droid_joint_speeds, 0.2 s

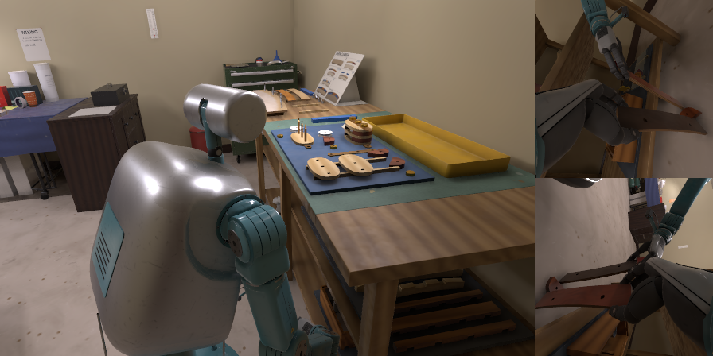R joints 28 10 -24 56 93 -42 -156, 477 -75 268, 55 26 -79, -22 96 17, 39, tips 15 21 124, 21 79 125, 4 70 125. L joints 19 8 -23 65 91 -22 -130, 469 81 266, 45 -8 -89, -31 92 -24, 38, tips 15 -19 124, 21 -78 125, 4 -65 123. Torso joints 14. Base. Camera -85 -699 1266, 50 76 -41, 82 -56 -5

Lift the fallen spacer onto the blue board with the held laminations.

[0.05, -0.01, 0.00, -0.03, -0.01, -0.01, 0.02, 0.75, 0.000, 0.000, 0.000, 0.000, 0.000, 0.000, 0.000, 0.000, 0.000, 0.00, 0.00, -0.02, 0.02, -0.03, 0.01, 0.05, 0.77, 0.000, 0.000, 0.000, 0.000, 0.000, 0.000, 0.000, 0.000, 0.000, 0.000, 0.000, 0.000, 0.00]
